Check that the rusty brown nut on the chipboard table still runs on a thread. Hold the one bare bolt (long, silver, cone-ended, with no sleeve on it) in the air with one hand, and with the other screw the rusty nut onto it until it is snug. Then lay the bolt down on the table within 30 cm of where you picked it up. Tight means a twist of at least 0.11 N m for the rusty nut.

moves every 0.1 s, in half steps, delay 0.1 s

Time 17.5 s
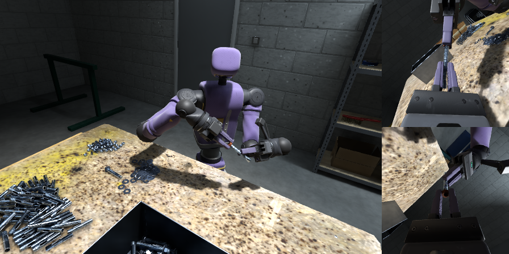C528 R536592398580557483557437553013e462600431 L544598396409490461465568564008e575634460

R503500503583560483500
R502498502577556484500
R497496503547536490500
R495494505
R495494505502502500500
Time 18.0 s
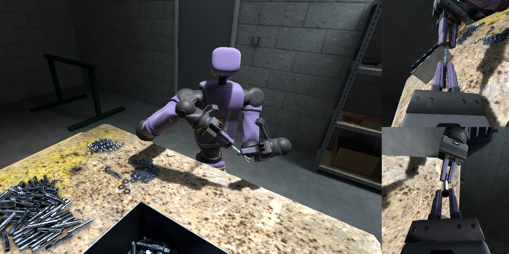C528 R536592398580557482552419472013e461599431 L544598396408491461466569564008e574634460

R497494503500500500500
hold
hold
R502498502
R504500501498500500510
R504500501
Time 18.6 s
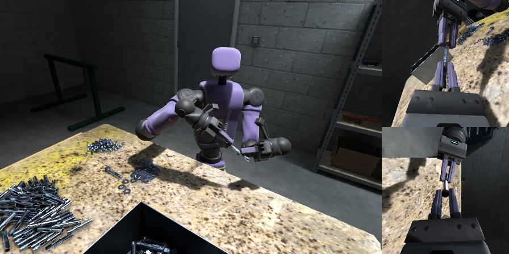C528 R536592398580557482551419470013e461599431 L543598396408490461465569564008e574634460

hold
hold
R501498504494496501500
R501498504463472509500
R502500502429450516500
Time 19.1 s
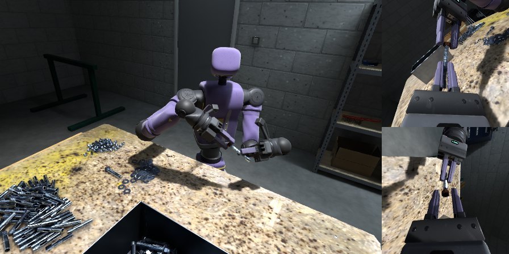C528 R536592398580557482553418477023e461599431 L544598396409490461465568564008e574634460

R502500502415440517500
R502498502412438518500
R502498502412436518500
R503498503412436518500
R503498503412438518500
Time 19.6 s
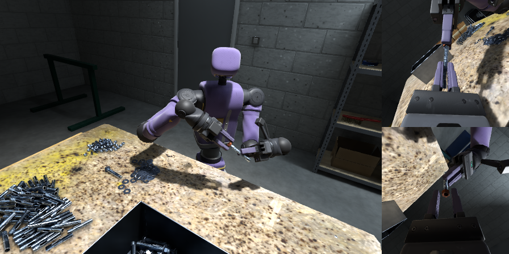C528 R536592397580557483551449569023e462600431 L544598396409490461465568564008e574634460

R501500504410438518500
R501500504410438518500
R502498502412438518500
R502498502412438518500
R501498504412438518500
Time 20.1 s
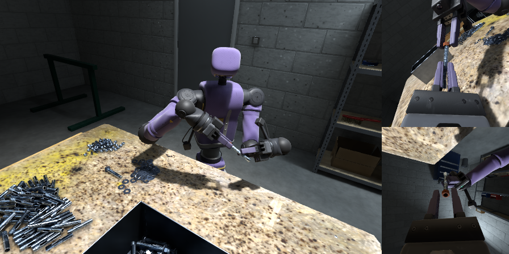C528 R536592397580557483499530595023e463602430 L544598396409490461465568564008e574634460

R501500504412438518500
R502498502412438518500
R502498502410438518500
R501498504410438518500
R501498504412438518500
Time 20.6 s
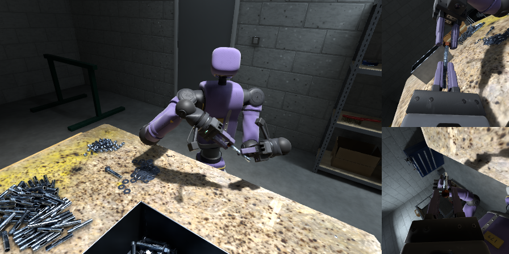C528 R536592397580557483448581526023e464603430 L544598396409490461465568564008e574634460

R502498502412438518500
R502500502413438516500
R502500502419442516477
R502498502449464510500
hold
